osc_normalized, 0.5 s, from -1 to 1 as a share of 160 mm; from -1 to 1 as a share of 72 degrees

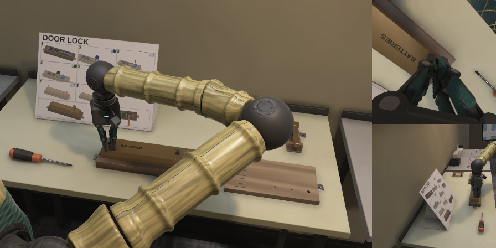R 597 -80 85, -1 -1 -100, -52 86 -1, 8. Base. Camera -261 -536 910, 76 19 -62, 28 -96 5

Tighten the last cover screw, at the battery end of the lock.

[-0.006, 0.052, -0.002, 0.001, 0.000, -0.609, 1.00, 0.000, 0.000, 0.000]
